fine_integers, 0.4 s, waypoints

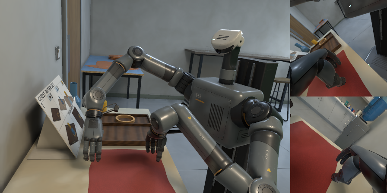R 596 -83 70, 0 -1 -100, 37 93 -1, 41, tips 17 18 124, 26 76 125, 6 76 125, -15 76 121. L 374 3 70, 0 0 -100, 38 93 0, 42, tips 17 -18 123, 26 -75 125, 6 -76 125, -15 -76 121. Base. Camera 850 667 543, -49 -82 -28, -87 49 9
59639,-8342,6976,5979,30837,-156,4135,1704,1813,12376,2618,7589,12460,560,7607,12451,-1520,7619,12122,37427,349,7036,-6034,-30790,65,4167,1686,-1764,12345,2614,-7542,12457,560,-7620,12471,-1522,-7643,12113,0,0,0

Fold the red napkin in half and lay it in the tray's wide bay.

59265,-8338,2694,5965,30841,-163,4139,1709,1786,12379,2600,7596,12457,560,7612,12447,-1558,7640,12119,37514,19,2596,-6038,-30785,74,4155,1716,-1758,12393,2617,-7484,12476,560,-7627,12468,-1556,-7620,12110,-2,0,-5
